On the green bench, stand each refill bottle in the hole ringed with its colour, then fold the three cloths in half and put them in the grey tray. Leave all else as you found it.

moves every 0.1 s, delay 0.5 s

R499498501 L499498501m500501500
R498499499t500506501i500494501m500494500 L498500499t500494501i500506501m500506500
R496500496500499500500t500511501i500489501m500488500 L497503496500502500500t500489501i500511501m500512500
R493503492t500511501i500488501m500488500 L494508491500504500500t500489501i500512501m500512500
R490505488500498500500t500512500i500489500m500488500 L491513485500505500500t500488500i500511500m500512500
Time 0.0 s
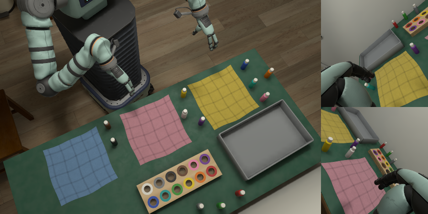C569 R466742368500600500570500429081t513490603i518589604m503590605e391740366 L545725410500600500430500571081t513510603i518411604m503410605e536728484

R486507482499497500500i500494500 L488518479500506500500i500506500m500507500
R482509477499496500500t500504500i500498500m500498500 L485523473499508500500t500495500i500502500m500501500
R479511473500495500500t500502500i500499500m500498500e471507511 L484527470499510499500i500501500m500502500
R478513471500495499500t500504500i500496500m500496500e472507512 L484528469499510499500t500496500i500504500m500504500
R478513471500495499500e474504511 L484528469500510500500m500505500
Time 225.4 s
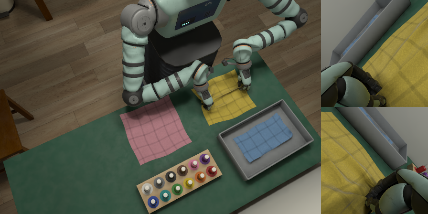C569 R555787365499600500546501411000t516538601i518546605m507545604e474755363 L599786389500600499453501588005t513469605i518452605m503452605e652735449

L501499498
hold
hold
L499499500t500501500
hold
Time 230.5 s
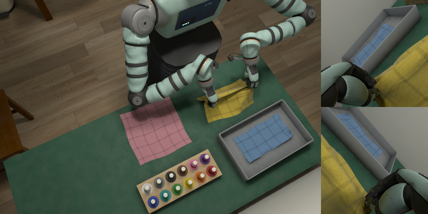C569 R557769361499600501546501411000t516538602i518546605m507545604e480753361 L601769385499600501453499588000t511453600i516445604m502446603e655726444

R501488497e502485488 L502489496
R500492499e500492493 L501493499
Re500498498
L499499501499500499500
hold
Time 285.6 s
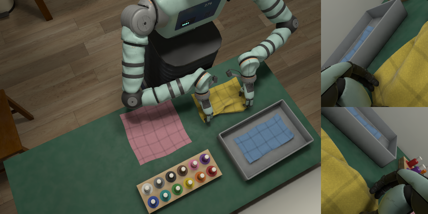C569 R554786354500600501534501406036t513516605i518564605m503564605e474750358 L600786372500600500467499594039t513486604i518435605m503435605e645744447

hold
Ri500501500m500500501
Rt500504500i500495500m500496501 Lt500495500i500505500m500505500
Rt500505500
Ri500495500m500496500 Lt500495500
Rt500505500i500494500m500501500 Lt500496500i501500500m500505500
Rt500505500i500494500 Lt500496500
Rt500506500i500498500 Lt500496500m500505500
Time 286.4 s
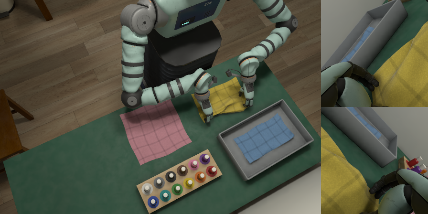C569 R554786354500600501534501406036t513515604i518563605m503564605e474750358 L600786372500600499467501594038t513486604i517436605m504435605e645744447

Ri500498499 Lt500496500m500505500
Rt500507499 Lt500496500i500499500m500505500
Lt500496500m500505500
Rt501515496i500489497m500496499 Lt500496500m500503500
Rt503529489i499479494m500491498 Lt500496500m499500500
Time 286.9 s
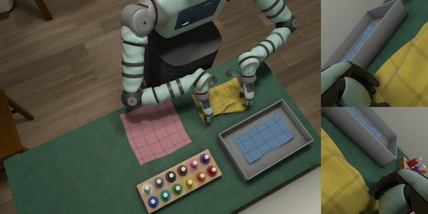C569 R555786353500600500534500406032t513518605i518561606m503563605e474750358 L600786372500600499467501594028t513480604i518437605m504442605e645744447

Rt505540480i499472489m500486496 Lt500496500
Rt504529484i499478491 Lt500496500
Rt503521488i499481492m500491498 Lt500496500
Rt502521488m500493498 Lt500496500i500498501
Rt502522487i494482492m501492498 Lt500495500
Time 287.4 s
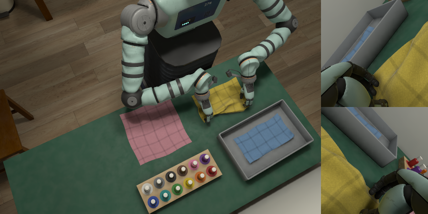C569 R555786354500600501534501406023t513525604i518558605m503563604e474750358 L600786371500600500467500594021t513474605i518437605m504445606e645744447

Rt504523486i496479491m501491498 Lt500495500
Ri497478490m501491497 Lt500495500
Rt505524485i498477489m500490497 Lt500495500
Rt505525484i498476488m500490496 Lt500495500
Lt500492498i500503500m500502499
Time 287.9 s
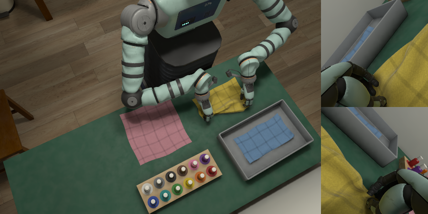C569 R555787354500600501534501406000t513540599i520549603m503553603e474751358 L600786372500600500467500594016t513469605i517436605m503444605e645744447

Rm501490496 Lt502480490i500513498m501508497
Rt505526483 Lt504467480i500524494m501514495
Lt505468477i500528491m501515494
Rm500490496 Lt503479485m500510496
hold
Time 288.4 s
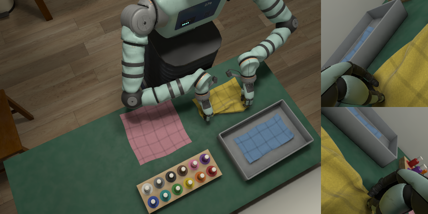C569 R555787354500600501534501406000t512540600i518549604m503552603e474750358 L600786372500600500467500594010t513462605i517436605m503444605e645744447

Ri498476488m500489496 Lt499518509i497494502m500496505
Lm500497505
L499499501500500500500m500498504
Rt506527482i498475487 Lm500501502
Lm500502502
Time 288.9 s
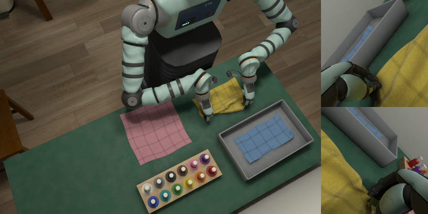C569 R555787353500600501534501406000t512540600i519549604m504552604e474750358 L600787372500600500466500594000t514439595i520449602m504458600e645744447

Lm500502501
Rt506528482 Lt501508504i499499501m501500500
Lt503494497i499508498m501505497
Rm501489495 Lt506482487i498517493m501509494
Lt506480484i498518491m501510493
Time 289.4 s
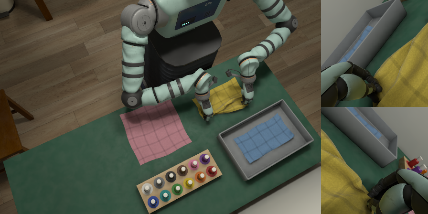C569 R555786354500600501534500406000t512539601i518548605m503551604e474750358 L600787372499600500467500594000t512443597i518451603m503460604e645744447

hold
Li500514493m500504498
Li499512494
Lt507484487
L499496500500499500500m500505497e501497497
L499492500t505485488i498511495
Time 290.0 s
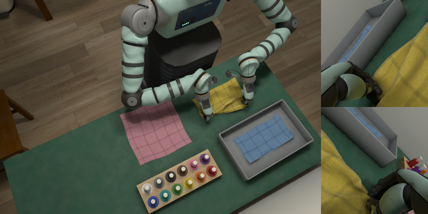C569 R555786353500600501534501406000t513539601i519548605m504551604e474750358 L600787372499600500467499594000t511441596i517456601m504466600e645745447

L499490501499499499500t503498497i498504498m500497500
L499489501499498499500t501523508i500489503m499481504
L499490501499498499500t501543509i501479504m499471505
L499491502t500542510i501479504m499473505
L498492502499499500500i499481503
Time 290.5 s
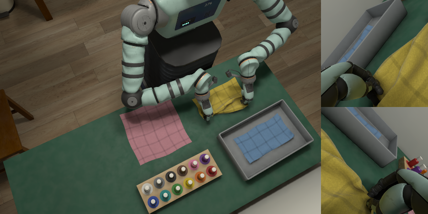C569 R555786353500600501534501406000t513539601i519548605m505551604e474750358 L600786372499600500466499594000t513440595i519457601m504465601e645744447

L498493502t500533507m500484504
L499496501500499500500i499497500m500492501
hold
hold
hold
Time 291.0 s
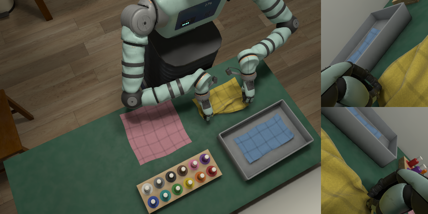C569 R555786353500600501534501406000t513539601i519548605m505551604e474750358 L599782372501600499464501593009t512465602i519441605m503446603e645744446

Lt500501500
hold
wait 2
L498502502
L498505502
L498507502
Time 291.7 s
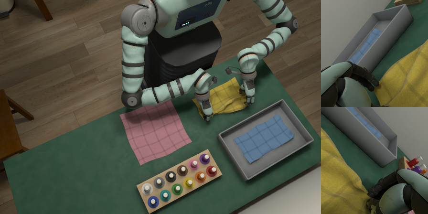C569 R555786353500600501534501406000t513539601i519548605m505551604e474750358 L599781372501600498462502593040t513487605i518435605m503434605e645744446

L498507502
L499507501
L500507500
L500506500
L499504501
L499503501
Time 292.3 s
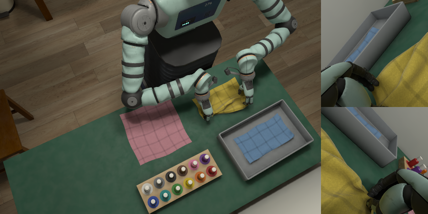C569 R555786353500600501534501406000t513539601i519548605m505551604e474750358 L599783373501600499462502593040t513487605i518435605m503434605e644745446

hold
hold
Lt500497500i500502500m501503500
Lt500495500i500505500m500505500
hold
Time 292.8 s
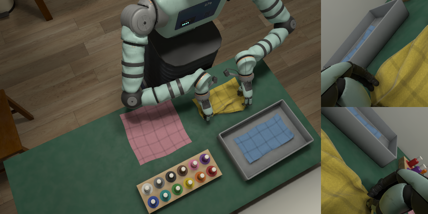C569 R555786353500600501534500406000t513539601i519548605m505551604e474750358 L599786373501600498463502593040t513487605i517434605m503434605e644746447

Lt500495500m500505500
Lt500495500i500502500m500505500
Lt500495500i500499500m500505500
Lt500495500m500505500
Lt500494500m500506500
Lt500494500m500506500
Lt500493499m500506499
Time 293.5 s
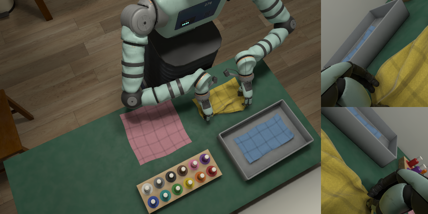C569 R555786353500600501534500406000t513539601i519548605m505551604e474750358 L599786373501600498462503593034t512484605i517436605m503439605e644746447

Lt500498499m500506499
Li501500500m500506500
hold
Lm500505500
Lm500506500
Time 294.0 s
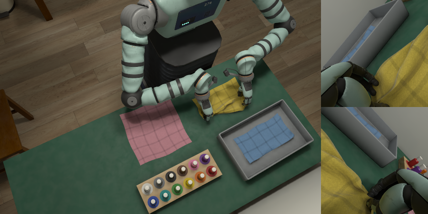C569 R555786353500600501534500406000t513539601i519548605m505551604e474750358 L598786373501600498463502593029t512482605i517434605m503446606e644746447

Lt500499500m500506500
Lt500498500i500500501m501502499
Lt502483496i500510499m501506496
Lt503469488i499520495m501511493
L499503502t505463481i499527492m501514493
Lt504473485i500523492m501511495
Lm501512495
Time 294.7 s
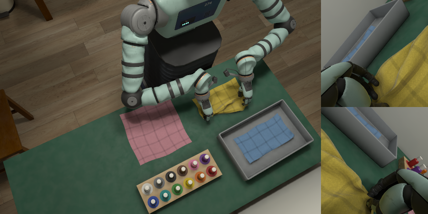C569 R555786353500600501534500406000t513539601i519548605m505551604e474750358 L599786373501600498463503593024t512481604i518435605m503453606e644746447

Lt502477486i500518493m502512495
Lt502476485i498519492m502513494
Lt502475485i498519492m501514493
Lt502474484i499519491m501515492
hold
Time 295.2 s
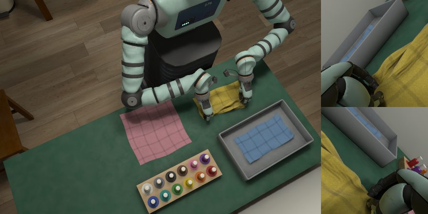C569 R555786353500600501534501406000t513539601i519548605m505551604e474750358 L598787373501600498463502593000t515462600i517448603m502459603e644746447

Lt500473483m501515492
Lt500472482i493517492m501516491
hold
Lt500471482
hold
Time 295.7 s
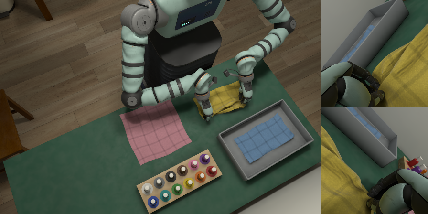C569 R555786353500600501534501406000t513539601i519548605m505551604e474750358 L599786373501600498463502593000t518462601i521450603m504460604e644746447

R499501502 L499501501i491517492
R499497502501499501500 L499498501
R499494502 L500494501500499500500t500470481i492518491
R499491501500499500500 L500491501i494519490
R500488501 L500489501i495520490e503495496
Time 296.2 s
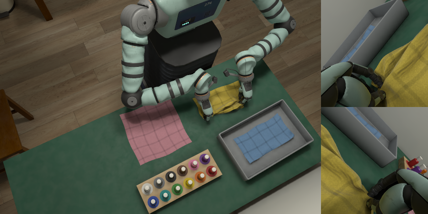C569 R555786353500600501534500406000t513539601i519548605m505551604e474750358 L599786373501600498463502593000t519463601i526451604m504461605e644746447

R501487501500498500500 L501487501500499500500i496520490e504494496
R502486501 L502485501e503495497
R503484499500498500500t506529481 L503484501500499500500e503494498
R504483499i497475486 L504484502500498500500e504494498
R504483500500498500500 L505483502500498500500
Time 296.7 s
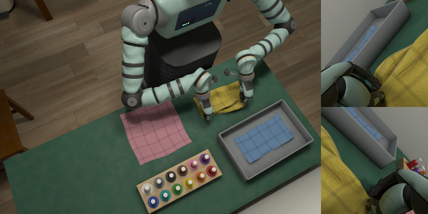C569 R554784354500600501535501406000t513539601i519548605m505551604e474750358 L599784373501600499462502592000t516462602i520450604m504461606e644746447

R504483500500498500500m499488495 L505483501
R504483499499498500500 L504483501501499500500
R504483499499498500500 L505483501501498500500
R504483499500498500500i497474486 L505483501500498500500
R505483499500498500500 L504483501500498500500
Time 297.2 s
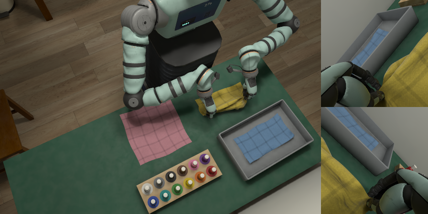C569 R556776353500600502538502408000t513540601i519548605m505551604e476748356 L601776374501600499459502591000t516462602i519450604m504461606e646743446

R505484498500498500500e507490492 L504483501
R505484498500498500500t506530480m502490495 L505483500500499500500
R505483498500498500500 L505483500500498500500
R505483498i497474485 L505483500
R505483498499498500500 L505483501501499500500
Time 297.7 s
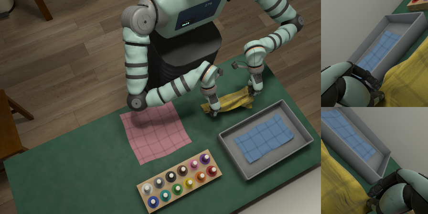C569 R559767352500600501542501409000t512540601i519547605m502548604e480746354 L604767374500600499457501590000t516462602i519451604m504461606e648739444

R505483499 L505484501501498500500
R504483499500498500500 L505483500
R504485499 L504484500500499500500
R503487499500498500500 L503487501500499500500
R502491499 L502491501500499500500
